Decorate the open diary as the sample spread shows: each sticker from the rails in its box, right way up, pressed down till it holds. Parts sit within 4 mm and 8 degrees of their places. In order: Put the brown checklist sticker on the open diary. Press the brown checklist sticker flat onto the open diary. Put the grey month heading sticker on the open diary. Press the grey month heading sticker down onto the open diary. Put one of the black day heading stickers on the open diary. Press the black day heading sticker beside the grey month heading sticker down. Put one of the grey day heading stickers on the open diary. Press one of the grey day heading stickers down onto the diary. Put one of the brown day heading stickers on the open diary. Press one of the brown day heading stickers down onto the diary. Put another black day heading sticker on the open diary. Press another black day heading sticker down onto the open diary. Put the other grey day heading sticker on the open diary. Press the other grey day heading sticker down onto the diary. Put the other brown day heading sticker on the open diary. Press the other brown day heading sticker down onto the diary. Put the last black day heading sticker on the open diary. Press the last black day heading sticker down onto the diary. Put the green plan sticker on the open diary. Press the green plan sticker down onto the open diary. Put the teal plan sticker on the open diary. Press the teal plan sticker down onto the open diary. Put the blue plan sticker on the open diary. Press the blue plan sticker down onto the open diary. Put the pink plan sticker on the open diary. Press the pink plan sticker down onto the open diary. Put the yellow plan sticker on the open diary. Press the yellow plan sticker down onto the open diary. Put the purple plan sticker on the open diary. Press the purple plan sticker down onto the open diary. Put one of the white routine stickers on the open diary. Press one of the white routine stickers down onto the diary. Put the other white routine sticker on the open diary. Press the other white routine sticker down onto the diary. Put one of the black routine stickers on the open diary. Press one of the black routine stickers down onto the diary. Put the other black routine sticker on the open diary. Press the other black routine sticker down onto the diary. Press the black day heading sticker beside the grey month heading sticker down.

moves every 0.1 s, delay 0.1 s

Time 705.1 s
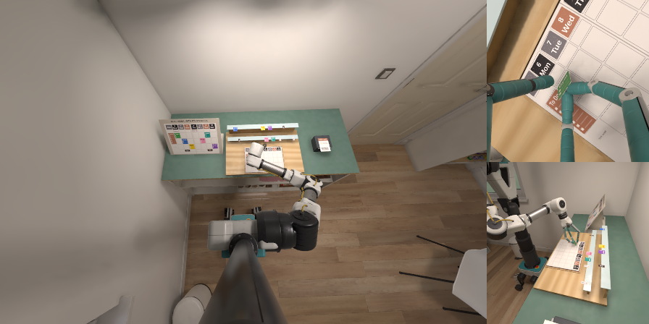C568 R519780381499595531505531405013t500473700i505502698m495502698e593717304

R500507493485500499500
R500505495485500499500
R499503498485500499500
R499502499485500499500
R499503500485500499500
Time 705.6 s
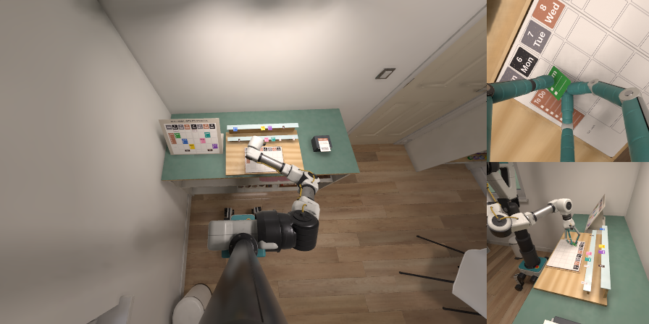C568 R520784378500599511506511401013t500473700i505502698m495502698e589715309

R498504500486500499500
R499505500488500499500
R499505500490500499500
R499508499491500500500i497499499
R499507499493500500500
